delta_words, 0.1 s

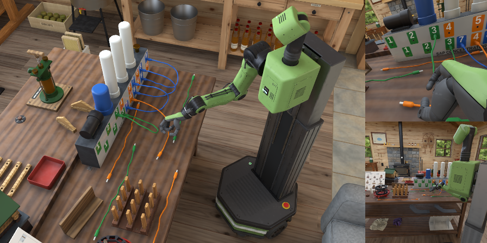R -75 1463 1143, -27 70 -66, -89 8 45, 9, tips 17 30 107, 18 64 108, 6 44 75, -10 40 66. Base. Camera 2345, 0 76 65, 100 0 0

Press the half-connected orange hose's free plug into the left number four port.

R left 12 down 1 near 7 tipaway 6 ccw 6 tipleft 5 close 1t500500500m500500499r500500500 B500500500
